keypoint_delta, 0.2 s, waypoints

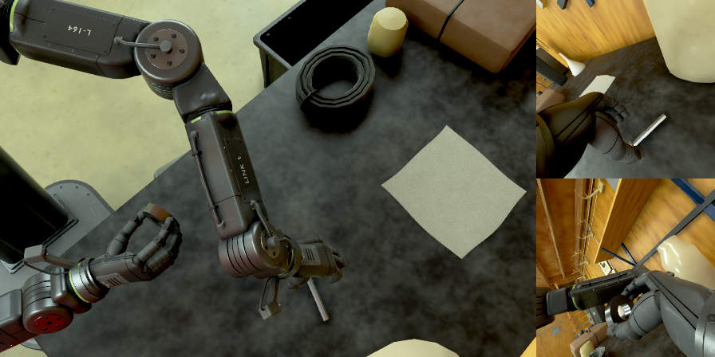R -160 712 251, 51 0 86, 78 -42 -46, 45, tips 13 8 105, 18 65 105, 3 66 106, -11 60 102, -23 61 91. L 77 861 197, 2 100 -8, -97 0 -24, 52, tips 13 -7 105, 18 -71 105, 3 -71 106, -10 -71 102, -23 -69 93. Camera 919, 0 91 41, 100 0 0

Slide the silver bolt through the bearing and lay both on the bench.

R500500500512493493488506507t502527495i499488498m501489497r501497499l500500500 L501521499516499504486499497t500491500i500507500m500507500r500508500l500503499
